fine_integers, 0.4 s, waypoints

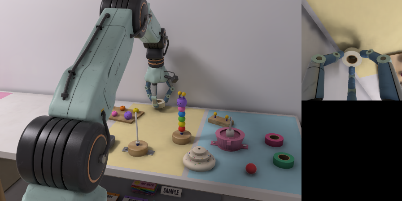R 613 192 33, 9 3 -100, -72 70 -5, 45, tips 0 -30 146, 27 16 146, -26 15 146. Base. Camera -338 -360 475, 79 49 -37, 51 -86 -4
61257,19211,3306,-11879,28046,-150,4496,0,-3020,14606,2703,1560,14599,-2598,1505,14629,0,0,0

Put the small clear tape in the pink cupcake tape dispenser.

59471,15615,17708,-11067,26613,-556,2997,0,-1706,14154,1168,702,13951,-924,520,13952,2,0,1
